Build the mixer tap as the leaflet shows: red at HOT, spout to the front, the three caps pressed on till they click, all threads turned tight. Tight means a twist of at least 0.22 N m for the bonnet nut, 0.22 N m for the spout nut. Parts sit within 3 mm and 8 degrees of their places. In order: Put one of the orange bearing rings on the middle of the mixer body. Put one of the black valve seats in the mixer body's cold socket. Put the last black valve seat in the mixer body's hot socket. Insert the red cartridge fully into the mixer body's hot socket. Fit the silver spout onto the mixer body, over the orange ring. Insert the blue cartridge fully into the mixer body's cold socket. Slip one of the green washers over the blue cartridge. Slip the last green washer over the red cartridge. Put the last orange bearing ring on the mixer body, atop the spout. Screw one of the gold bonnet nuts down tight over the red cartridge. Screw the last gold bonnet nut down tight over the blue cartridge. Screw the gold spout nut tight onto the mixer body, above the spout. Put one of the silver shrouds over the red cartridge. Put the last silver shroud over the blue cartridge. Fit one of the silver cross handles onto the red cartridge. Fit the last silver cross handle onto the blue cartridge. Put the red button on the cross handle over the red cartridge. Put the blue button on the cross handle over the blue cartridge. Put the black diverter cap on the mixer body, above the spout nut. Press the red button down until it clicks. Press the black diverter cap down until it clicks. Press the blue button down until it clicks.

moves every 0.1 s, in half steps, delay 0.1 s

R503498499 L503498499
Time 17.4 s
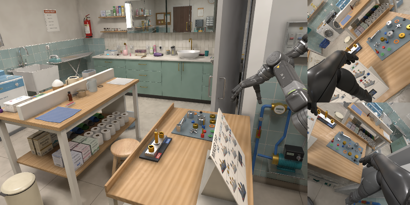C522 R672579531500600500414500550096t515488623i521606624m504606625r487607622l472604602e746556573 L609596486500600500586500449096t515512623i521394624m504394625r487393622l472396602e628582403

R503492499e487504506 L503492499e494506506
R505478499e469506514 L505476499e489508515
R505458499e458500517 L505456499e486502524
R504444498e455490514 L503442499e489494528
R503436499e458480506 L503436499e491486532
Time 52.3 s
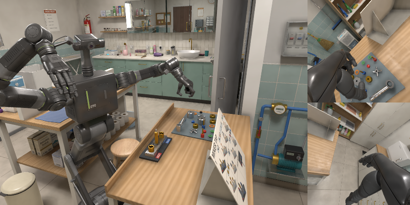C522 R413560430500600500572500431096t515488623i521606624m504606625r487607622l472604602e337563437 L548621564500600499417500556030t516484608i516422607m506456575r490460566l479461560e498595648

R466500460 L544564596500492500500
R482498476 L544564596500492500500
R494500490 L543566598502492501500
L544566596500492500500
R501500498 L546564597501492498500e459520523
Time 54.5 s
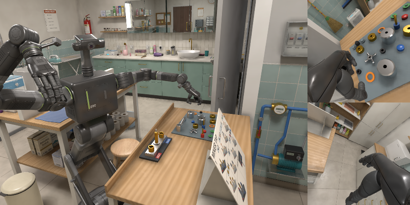C522 R409560425500600500572500431096t515488623i521606624m504606625r487607622l472604602e334565437 L571656617500600500410500544030t516484607i516422607m506456575r490460566l479461560e479604660

hold
L501516498
L504536498
L505562499
L506576497500502500500
L504578498e520502489
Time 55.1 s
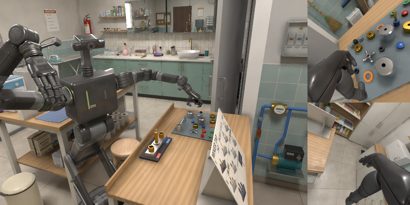C522 R409560425500600500572500431096t515488623i521606624m504606625r487607622l472604602e334565437 L572664617500600500410500544030t516484607i516422607m506456575r490460566l479461560e481603659

L502566497e514502492
L501546498e514504492
L499530497
hold
L500514500
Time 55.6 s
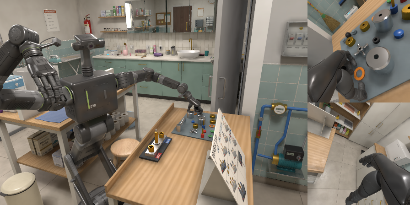C522 R408560425500600500572500431096t515488623i521606624m504606625r487607622l472604602e334565437 L572675616501600500410501545030t515484607i516422607m506456575r490460566l479461560e484603658

hold
hold
Lt502501500
Lt502495500i501505501
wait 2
Lt501494500i500505500
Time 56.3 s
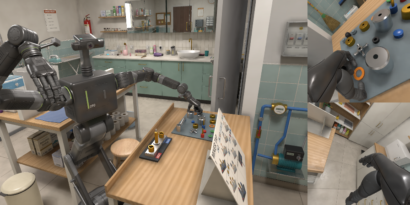C522 R408560425500600500572500431096t515488623i521606624m504606625r487607622l472604602e334565437 L572675616501600500410501544027t516483607i517425608m506456575r490460566l479461560e484603658

Li500505500
L498512499501500503500
Li500505500
hold
L497512501
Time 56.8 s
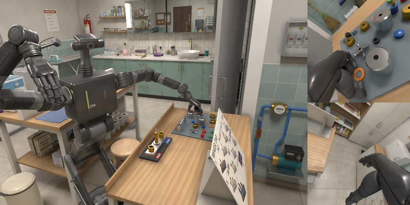C522 R408560425500600500572500431096t515488623i521606624m504606625r487607622l472604602e334565437 L572676616500600500410500544022t516480606i517429607m506456575r490460566l479461560e484603658

Lt501501500i501504501
Li501504501
hold
Li500504501
Li500504501
Li500504501
Li500505500
hold
Li500501500
